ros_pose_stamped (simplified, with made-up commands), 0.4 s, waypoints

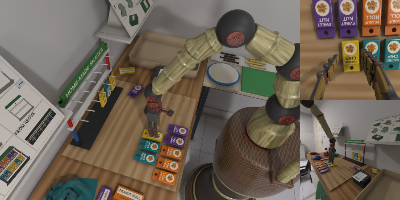R 525 35 865, -9 0 -100, 3 100 0, 59. Base. Camera 401 652 1832, 16 -63 -76, -96 -28 2
pose: {position: {x: 0.5248, y: 0.0345, z: 0.8654}, orientation: {x: -0.014, y: -0.999, z: 0.000, w: 0.043}}
gripper: {position: 0.0586}
base: {forward: 0.0000, left: 0.0000, turn_left: 0.000}

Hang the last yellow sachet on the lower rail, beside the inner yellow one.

pose: {position: {x: 0.5208, y: 0.0359, z: 0.8127}, orientation: {x: -0.005, y: -0.999, z: 0.000, w: 0.042}}
